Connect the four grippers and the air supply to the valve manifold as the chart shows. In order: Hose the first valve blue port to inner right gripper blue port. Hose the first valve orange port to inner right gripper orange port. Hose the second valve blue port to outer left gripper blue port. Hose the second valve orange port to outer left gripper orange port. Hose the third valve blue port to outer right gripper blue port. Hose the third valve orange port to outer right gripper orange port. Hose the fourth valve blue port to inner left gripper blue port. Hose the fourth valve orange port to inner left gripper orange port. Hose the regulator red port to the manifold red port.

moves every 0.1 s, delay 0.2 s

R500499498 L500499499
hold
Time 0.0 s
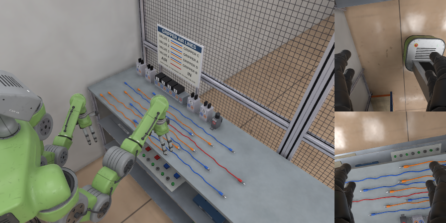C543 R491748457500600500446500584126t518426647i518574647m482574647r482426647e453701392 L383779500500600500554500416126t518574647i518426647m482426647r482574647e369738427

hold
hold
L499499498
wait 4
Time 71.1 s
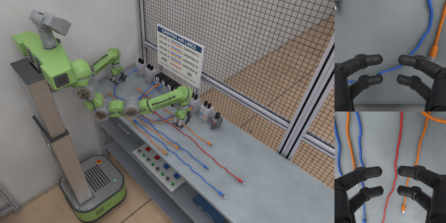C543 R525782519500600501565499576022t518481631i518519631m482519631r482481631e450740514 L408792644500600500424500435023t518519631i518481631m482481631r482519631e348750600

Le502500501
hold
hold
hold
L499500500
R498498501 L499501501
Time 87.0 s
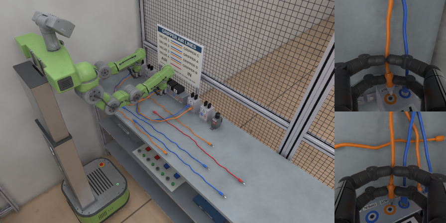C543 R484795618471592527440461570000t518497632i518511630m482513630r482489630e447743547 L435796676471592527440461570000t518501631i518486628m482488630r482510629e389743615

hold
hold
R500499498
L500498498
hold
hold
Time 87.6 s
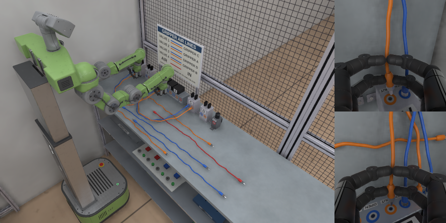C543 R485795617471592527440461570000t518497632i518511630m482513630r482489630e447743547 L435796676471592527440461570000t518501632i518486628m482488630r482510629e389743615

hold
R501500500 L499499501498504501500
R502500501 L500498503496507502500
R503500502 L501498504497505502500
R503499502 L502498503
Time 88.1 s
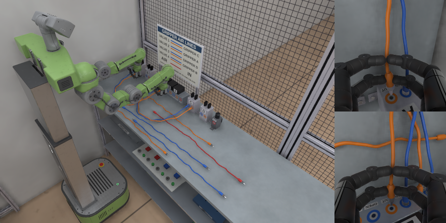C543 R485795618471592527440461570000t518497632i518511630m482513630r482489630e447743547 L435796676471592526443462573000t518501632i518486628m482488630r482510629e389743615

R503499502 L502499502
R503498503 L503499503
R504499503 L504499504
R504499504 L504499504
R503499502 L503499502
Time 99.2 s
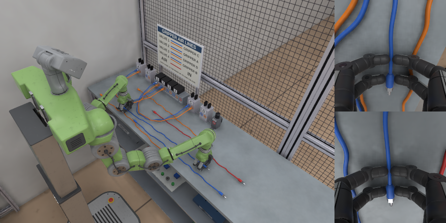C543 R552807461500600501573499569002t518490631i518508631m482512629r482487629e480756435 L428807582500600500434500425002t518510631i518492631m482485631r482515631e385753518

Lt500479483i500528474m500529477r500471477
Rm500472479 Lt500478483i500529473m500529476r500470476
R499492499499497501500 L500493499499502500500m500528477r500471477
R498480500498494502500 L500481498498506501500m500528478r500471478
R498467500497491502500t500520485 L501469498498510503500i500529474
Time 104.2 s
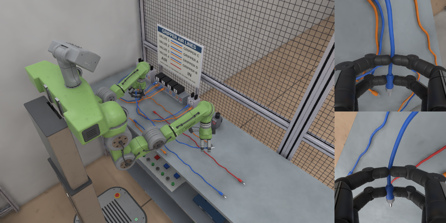C543 R554779469507596472512528595000t518492629i518507629m482510628r482488628e484735450 L447783593473596505405474485000t519509630i518494629m482489629r482511628e411738535

B508500500
B509500500
B510500500
B510500500
B510500500
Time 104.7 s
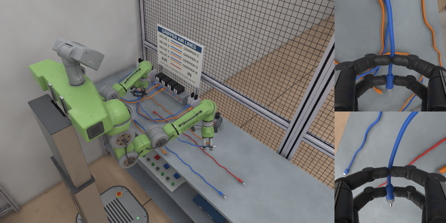C543 R558779472507596471512528595000t518492629i518507629m482510628r482488628e487735453 L450784596472596505405473485000t519509630i518494629m482489629r482511628e414738538

B510501500
B510501500
B509500500
B508500500
B507500500
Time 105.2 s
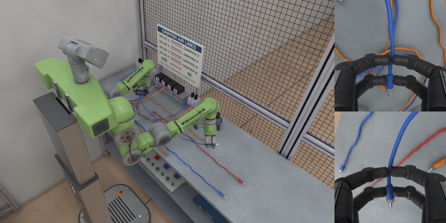C543 R562779475507596471512528595000t518492629i518507629m482510628r482488628e491735456 L454784599472596505405473485000t519509630i518494629m482489629r482511628e418738542

B506500500
B505500500
hold
hold
B502500500
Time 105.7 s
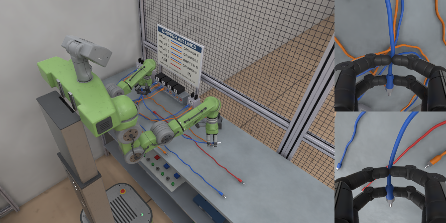C543 R564779477507596471512528595000t518492629i518507629m482510628r482488628e493735459 L457784602472596505405473485000t519509630i518494629m482489629r482511628e420738544

B505500500
B505500500
hold
hold
hold
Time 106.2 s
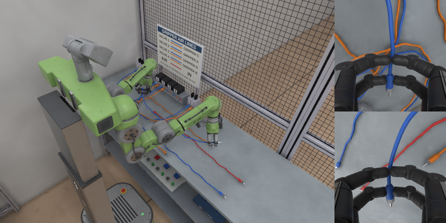C543 R566779479507596471512528595000t518492629i518507629m482510628r482488628e495735460 L458784603472596505405473485000t519509630i518494629m482489629r482511628e422738545

hold
hold
hold
hold
L500500500
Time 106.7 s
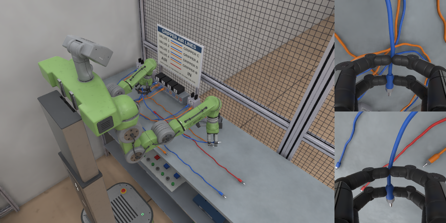C543 R565779478507596472512528595000t518492629i518507629m482510628r482488628e495735460 L458783602473596505405474485000t519509630i518494629m482489629r482511628e422738545

hold
hold
hold
hold
R498500512501497501500 L508499502499504501500
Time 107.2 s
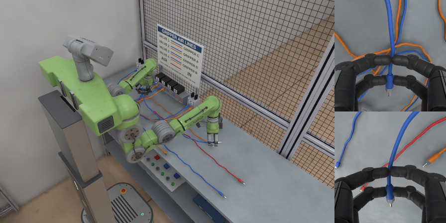C543 R565779478507596471512528595000t518492629i518507629m482510628r482488628e495735460 L458784603472596505405474485000t519509630i518494629m482489629r482511628e422738545

R496500526503494501500 L517500505498509501500e515493509
R495501538504491502500 L525500507498513502500e520489511
R493501546505489502500e504498510 L530500507498516502500e524491511
R491501550506488503500 L530499506498517502500
R488501552507487504500 L528499503498518503500
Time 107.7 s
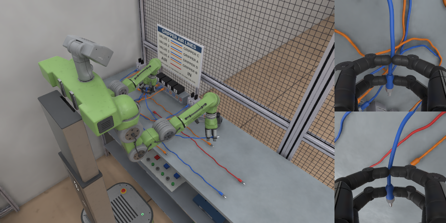C543 R564779491507597476502524597000t518492629i518507629m482510628r482488628e496734464 L466784605470595506404470499000t519509630i518494629m482489629r482511628e427735548

R483501551507486504500 L525499500498519503500
R478502550507485504500 L522500496498519503500
R474504548507485505500 L519501494498518503500
R471505546507485505500 L517501494499518503500e513499497
R471507545507484505500 L515503495499519503500
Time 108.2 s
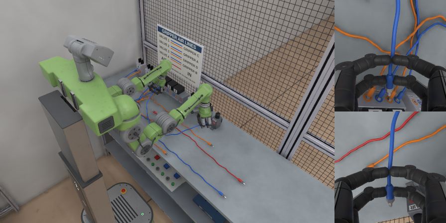C543 R556781519504599488476512596000t518492629i518506629m482510628r482488628e497733475 L480784606467594512412465532000t519509630i518494629m482489629r482511628e439733551

R475510543506484506500 L513507498499519503500
R485515535504483505500 L511512503500518502500
R495520525503484503500 L508515507500516501500
R502522515502486501500 L505517509500513500500
R505520508502489500500 L503516510500511499500
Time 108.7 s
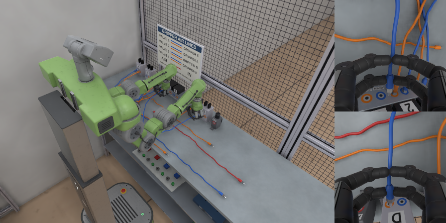C543 R545787542497600496448501585000t518492629i518506629m482510628r482488629e496734485 L488788606468592522430461560000t519509630i518494629m482489629r482511628e444736549

R505514504501492500500t501520484 L501512508501508499500
R503509501501494499500 L499507505501505500500
Ri500470474 L499503502
R500501499
R500499499
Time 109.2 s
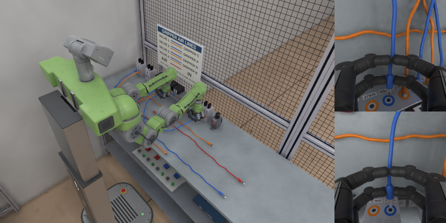C543 R547796546497600497435500576000t518492630i518506630m482510628r482488629e499736489 L490795611471592526440461570000t519509630i518494629m482489629r482511628e444742550

L499499499500501499500
Rr500530477
Rm500471477 L498499499500500500500
Ri500469472
hold
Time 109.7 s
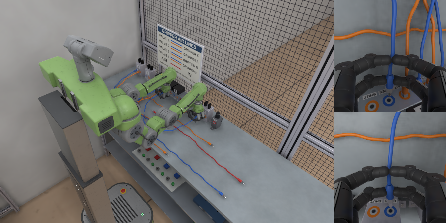C543 R548796546497600497435500576000t519492630i518507630m482510629r482488629e499737489 L490796611472592526440462570000t519509630i518494629m482489629r482511628e444743550

hold
R501499501499501502500 L502500500500498501500
R503499503497501503500 L505500501500497501500
R504498503498501502500 L505499502
R503499502 L503499502
R503499502 L502498502
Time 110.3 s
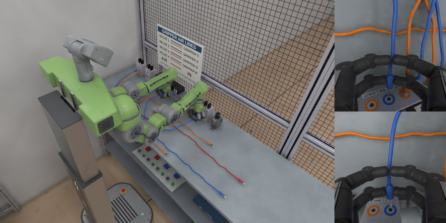C543 R549796547494600495435500576000t519492630i518506630m482510629r482488629e501734491 L491796612470592525439461569000t519509630i518494629m482489629r482511628e446740551

R503498502 L503498502
R504498503 L504499503
R504499503 L504499503
R503498502 L503499502
hold
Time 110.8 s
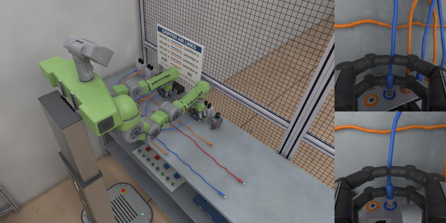C543 R551796549494600495436500577000t519492630i518506630m482510629r482488629e503731493 L493796613470592525439461569000t519509630i518494629m482489629r482511628e448738553

hold
R505499504502500498500 L504499504501501499500
R508498507503500496500 L508498507502501498500
R509498508 L509498508
R510497509 L510497508
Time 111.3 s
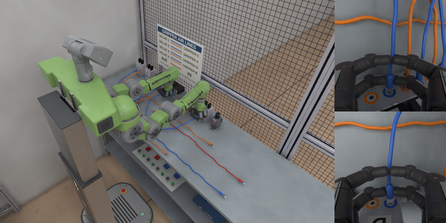C543 R552796549495600496436500577000t519492630i518507630m482510629r482488629e504731494 L494796614471592527439461569000t519509630i518494629m482489629r482511628e449737554

R510497508t500521483 L510498508
Rr500531476 Lm500529477
R504498503501499499500t500521482 L503498502
R500498499 L500498499i500530474
R498499498e496502496 L498499498
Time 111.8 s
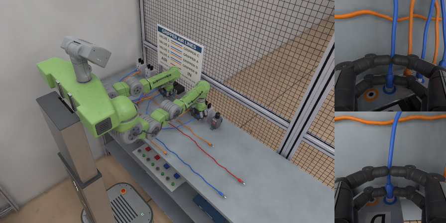C543 R553796550497600497436500577000t519492631i518507630m482510629r482487629e505729495 L495796615471592527439460569000t519509630i518494629m482488629r482511629e451735555

R498499497 L497499497e497504498
hold
R498499498
hold
hold
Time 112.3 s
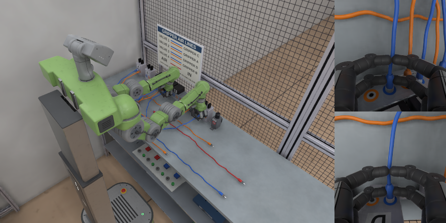C543 R553796550497600498436500577000t519492630i518507630m482510629r482488629e503732493 L495796615472592527439461569000t519509630i518494629m482489629r482511629e449738554

hold
hold
R497499497
R496499497
R496499497
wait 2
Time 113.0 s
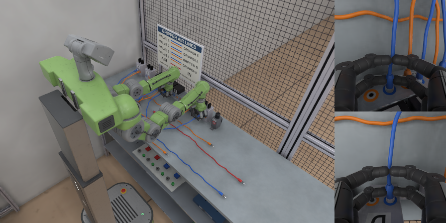C543 R553796550497600498436500576000t519492630i518507630m482510629r482488629e503732493 L495796615472592527439461569000t519509630i518494629m482489629r482511629e449738553

R497499498t500520484i500470474m500472478r500529478 L499499498t499480484i500528476m500528479r500473479
R498499498t500511491i500482486m500483488r500519488 L499499499t499489491i500516487m500518488r500482488
Rt500497498i500501497m500500498r500503498 Lt500502498i500498498m500502498r500499498
R498497498500501500500t500490500i500512500m500508501r500494501 L500497499t501509500i500487501m500493501r500507501
R496488497500504500500t500489501i500514501m500509501r500493501 L500488495500496500500t501510501i500486502m500492502r500508502
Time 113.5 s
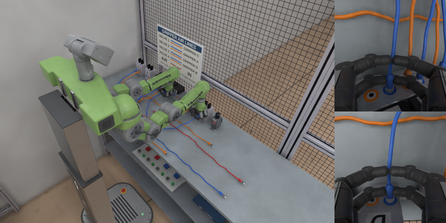C543 R553796550497600498436500576000t519491630i518507630m482510629r482487630e503732493 L495796615472592527439461569000t518510630i518494629m482488629r482511629e449738553

R495479494500507500500m500509501r500493501 L499479491500492500500t500508501i500488502m500492502r500508502
R495477488500511500500t500498501i500504501m500504501r500497501 L493477491499488499500t500503501i500496501m500497501r500503501
R495480482500515500500t500501500m500500501 L485480494498485498500t499500500
R496485478500517500500m500499500r500501500 L479485498497483497500t500499500m500501500r500499500
R497489475500517500500m500499500 L475490502497482496500
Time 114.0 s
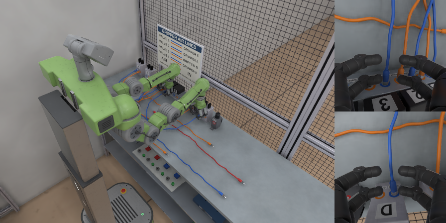C543 R551788547497600498446500584023t519480631i518520631m482520631r482480631e502731491 L494788612469592523430462560024t519520631i518480631m482480631r482520631e449733553

R499493475499517500500 L475493505498481496500
R501495477499518500500e498502487 L476495507498481496500e494495507
R503496478499518500500 L477496508498482496500
R504497479500518500500 L478496508498482495500
R504498479500518500500 L479497508499482495500
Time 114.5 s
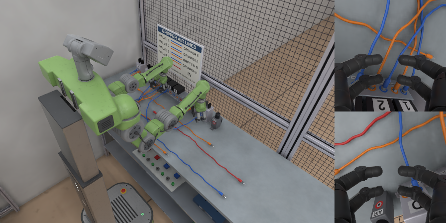C543 R551783535498600500476500597022t519481631i518519631m482519631r482481631e498735482 L482784614471595509411470534023t519519631i518481631m482481631r482519631e442730557

R505498480499517500500 L480497509499482495500
R506498481499517500500 L480498509499482495500
R506498482500517500500 L481498510500482495500e488502509
R507499481500518499500 L481498510501483496500e488504508
R507499482500518500500 L481498510501483496500e488502508
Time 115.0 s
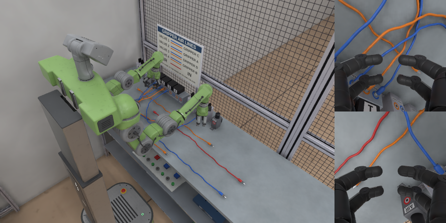C543 R554782525498600500509500600022t519481631i518519631m482519631r482481631e498738476 L472783620479598499402479503023t519519631i518481631m482481631r482519631e434728562

R507498482499517500500 L482497510501482495500
R507498482499517500500 L482498510501482495500
R507499482500518499500 L481499510502482496500
R507499482500518499500 L481499510502482496500
R507499482499517500500 L482498510502482496500
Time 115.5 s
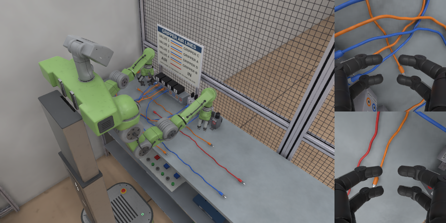C543 R558782515499600501541500591022t519481631i518519631m482519631r482481631e499740471 L463782626489599495405488470023t519519631i518481631m482481631r482519631e427729565

R507498482499517500500 L482498510503483496500
R507499483500516500500e504500494 L483499509503484496500
R506499485500515500500e502497494 L484499508503485496500e494502501
R505499487500512499500e503497496 L487499506502488498500e493505501
R503499490500509499500 L491499505502491498500e495504501
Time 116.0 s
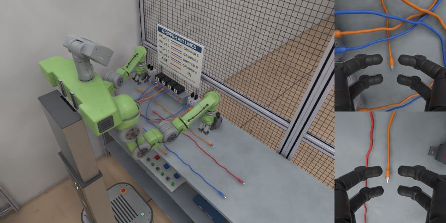C543 R562782506499600501567500574022t519481631i518519631m482519631r482481631e500742467 L454782632498600498419497441023t519519631i518481631m482481631r482519631e419730566

L495499502501495499500
R500499498
hold
hold
hold
hold
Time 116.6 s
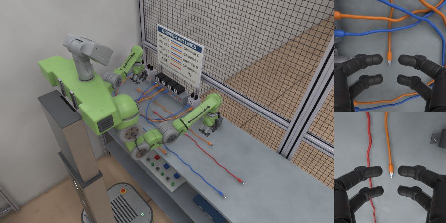C543 R563782503500600500575500566022t519481631i518519631m482519631r482481631e500742465 L451782634500600499426499432023t519519631i518481631m482481631r482519631e416731566

R500499499
R501500500
hold
hold
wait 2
R499511498500499500500 L499512498
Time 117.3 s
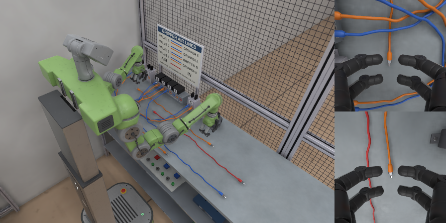C543 R564782504500600500575500566022t519481631i518519631m482519631r482481631e500742465 L451782634500600499426499433023t519519631i518481631m482481631r482519631e416731566

R499525498499497500500 L500526499501499500500
R499537498499496500500 L500537499e500525499
R500542499500496500500 L500542499
R499540499 L500539498
R500530499 L500530499
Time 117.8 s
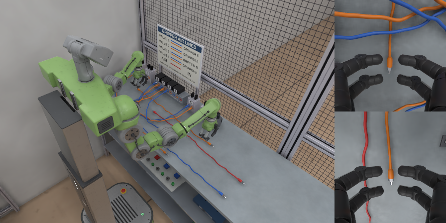C543 R564794503500600499572501570022t519481631i518519631m482519631r482481631e500748465 L451794634500600500427500432023t519519631i518481631m482481631r482519631e416736565

R499522498 L499522498
R499513498 L499514498
R499506499 L499506499
R499502499
hold
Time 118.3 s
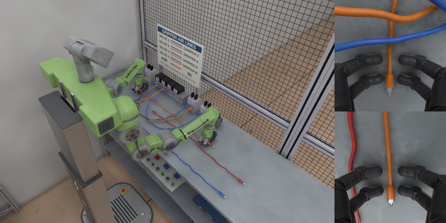C543 R564807503500600500571500570022t519481631i518519631m482519631r482481631e498757464 L451807634500600500427500432022t519519630i518481630m482481630r482519630e416744565

hold
Rt500504500i500495500m500495500r500505500 Lt500496500i500505500m500505500r500495500
hold
Rt500504500i500495500m500495500r500505500 Lm500505500
Rt500503500i500495500m500495500r500505500 Lt500497501i500504501m500504501r500496501
Ri500495500m500495500r500505500 Li500504501m500502501r500496501
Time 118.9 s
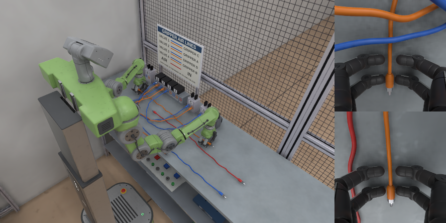C543 R564807503500600500571500570014t519485630i518515630m482515630r482485630e498757464 L451807634500600500427500432015t519515630i518485630m482485630r482515630e416744565

Rt500503500i500495500m500501500r500499500 Lt500497500i500505500m500499500r500501500
Rt500503500i500495500m500501500r500499500 Lt500496500i500505500
Rt500504500i500495500 L500503498t500496500i500505500
Rt500504500i500495500 Lt500497500i500505500
Ri500495500 Lt500496500
